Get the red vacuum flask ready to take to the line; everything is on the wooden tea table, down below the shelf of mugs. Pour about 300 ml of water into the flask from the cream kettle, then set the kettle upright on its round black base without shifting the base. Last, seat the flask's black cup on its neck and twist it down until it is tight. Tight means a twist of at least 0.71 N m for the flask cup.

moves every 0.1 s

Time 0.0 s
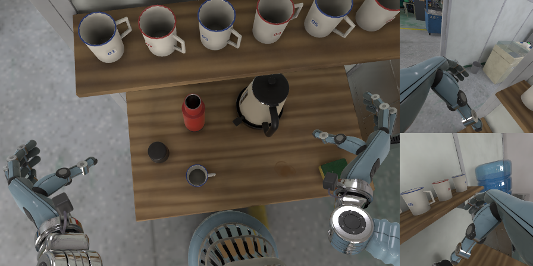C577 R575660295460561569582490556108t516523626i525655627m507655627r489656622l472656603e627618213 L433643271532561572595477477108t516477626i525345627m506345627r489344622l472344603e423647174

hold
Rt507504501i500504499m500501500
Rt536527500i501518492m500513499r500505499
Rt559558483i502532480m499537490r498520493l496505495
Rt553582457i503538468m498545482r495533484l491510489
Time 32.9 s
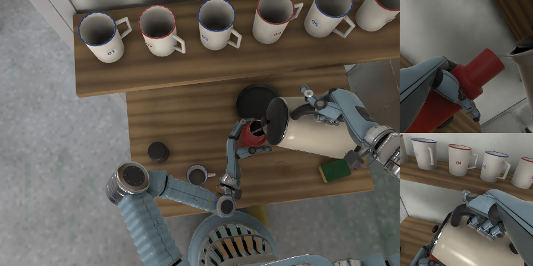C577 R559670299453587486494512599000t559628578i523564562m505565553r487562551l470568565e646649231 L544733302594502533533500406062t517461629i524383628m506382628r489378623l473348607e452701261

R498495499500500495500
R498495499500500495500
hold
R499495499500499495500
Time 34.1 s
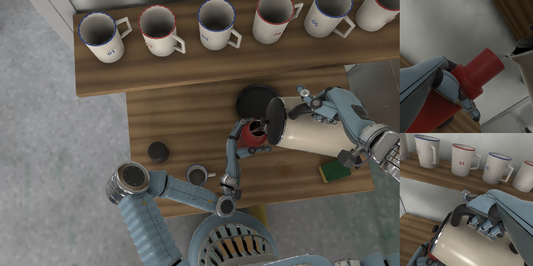C577 R558669299457589486494513599000t559628578i523564562m505565553r487562551l470568565e644646232 L544733302594501533533500406062t517461629i524383628m506382628r489378623l473348607e452701261

hold
hold
hold
hold
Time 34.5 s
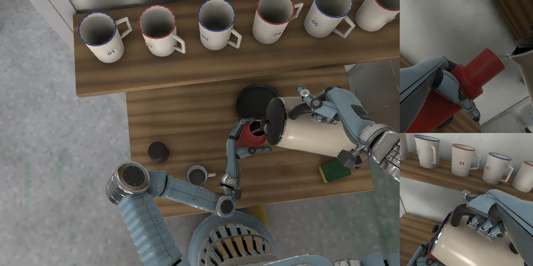C577 R558669299457589486494513599000t559628578i523564562m505565553r487562551l470568565e644646232 L544733302594501533533500406062t517461629i524383628m506382628r489378623l473348607e452701261

hold
hold
hold
hold
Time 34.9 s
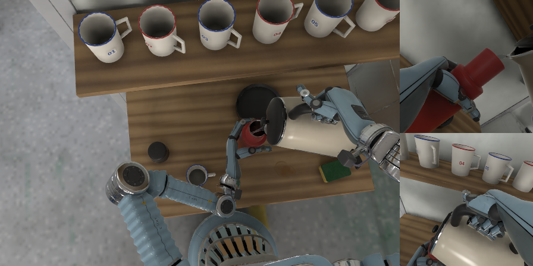C577 R558669299457589486494513599000t559628578i523564562m505565553r487562551l470568565e644646232 L544733302594501533533500406062t517461629i524383628m506382628r489378623l473348607e452701261

Lt499487501l501501501
hold
hold
R499496499
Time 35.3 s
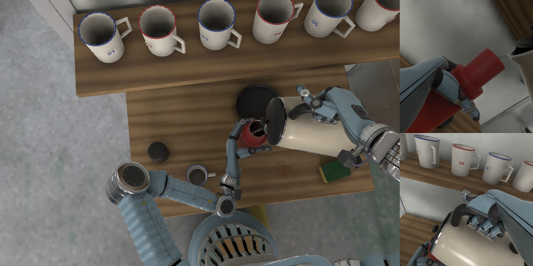C577 R558669299457589486494513599000t559628578i523564562m505565553r487562551l470568565e644646232 L544733302594501533533500406061t516460630i524383628m506382628r489378623l473349607e452701261

R497495499500500496500
R497495499500500495500 L500498499499500501500
R497495498500501495500e493495508
R497495498500501495500
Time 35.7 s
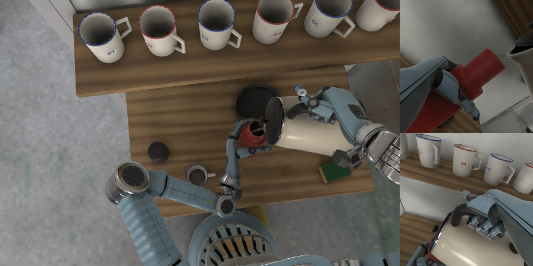C577 R556669299460590486495513599000t559628578i523564562m505565553r487562551l470568565e642645234 L544732302594502533533500406060t516459630i524383628m506382628r489378623l473349607e452701261

R497495499499500495500
R497494499500500495500
R497495498500500495500
R498496498
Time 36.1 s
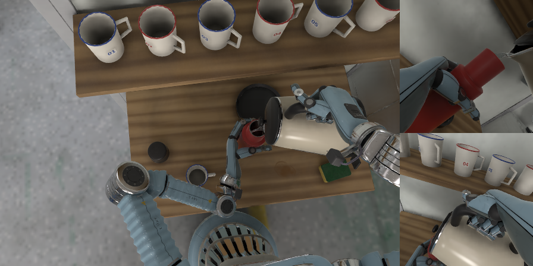C577 R555669299462591485496514599000t559628578i523564562m505565553r487562551l470568565e640644235 L544733302594502533533500406060t516459630i524383628m506382628r489378623l473349607e452701261

hold
hold
hold
hold
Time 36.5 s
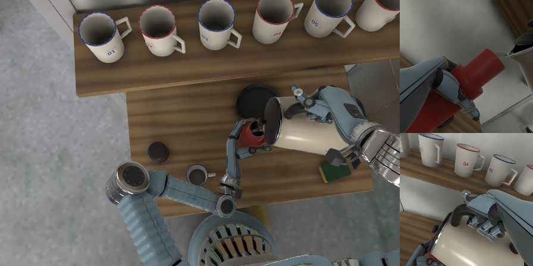C577 R555669299462591485496514599000t559628578i523564562m505565553r487562551l470568565e640644236 L544733302594502533533500406060t516459630i524383628m506382628r489378623l473349607e452701261

hold
hold
hold
hold
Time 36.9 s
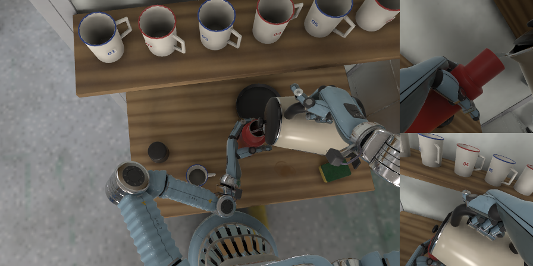C577 R555669299462591485496514599000t559628578i523564562m505565553r487562551l470568565e640644236 L544733302594502533533500406060t516459630i524383628m506382628r489378623l473349607e452701261

hold
hold
hold
Lt500488500r500504500l499500500
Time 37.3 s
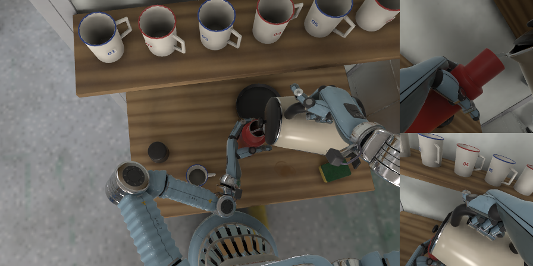C577 R555669299462591485496514599000t559628578i523564562m505565553r487562551l470568565e640644236 L544733302594502533533500406061t516460630i524383628m506382628r489378623l473349607e452701261

hold
hold
hold
R499495499500500496500
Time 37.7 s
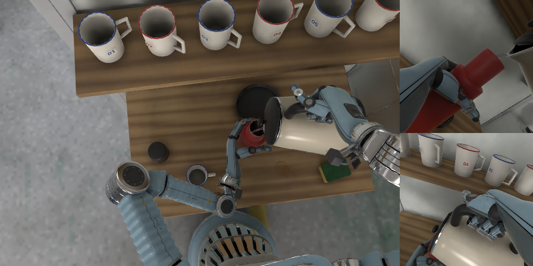C577 R555669299462591485496514599000t559628578i523564562m505565553r487562551l470568565e640644236 L544733302594502533533500406063t516461629i524382628m506381628r489377623l472349607e452701261

R498495499500500495500
R497495498500500495500
R498496498500500495500
R498495499
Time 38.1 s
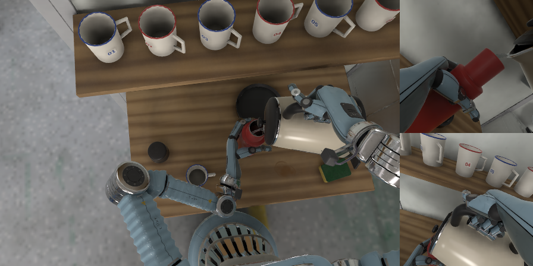C577 R554668299465593485496514599000t559628578i523564562m505565553r487562551l470568565e638642236 L544733302594502533533500406063t516461629i524382628m506381628r489377623l472349607e452701261

R498495499500500496500
R498496499500500495500
R498496498500500494500
hold
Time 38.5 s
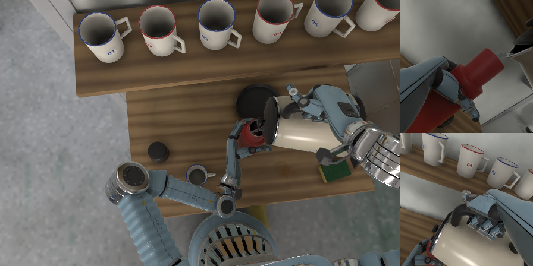C577 R553668299468594485496514599000t559628578i523564562m505565553r487562551l470568565e637641237 L544733302594502533533500406063t516461629i524382628m506381628r489377623l472349607e452701261

hold
hold
R500496499500500496500
hold
